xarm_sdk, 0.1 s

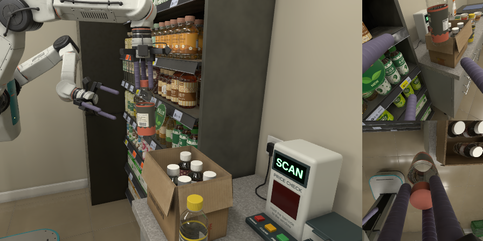R 605 -538 401, 4 -3 -100, 71 -71 4, 35. L 517 -329 286, 63 -75 -18, -77 -64 0, 116. Camera 349 -1396 523, 41 87 -27, 91 -42 3
right.set_servo_cartesian([604.8, -538.0, 401.3, 177.5, -0.4, 45.0])
right.set_gripper_position(258)
left.set_servo_cartesian([517.5, -329.5, 286.1, -179.7, -79.6, -50.4])
left.set_gripper_position(849)

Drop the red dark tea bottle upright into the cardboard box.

right.set_servo_cartesian([610.9, -590.1, 401.4, 176.0, -0.6, 45.0])
right.set_gripper_position(0)
left.set_servo_cartesian([517.5, -329.7, 285.7, -179.5, -79.6, -50.5])
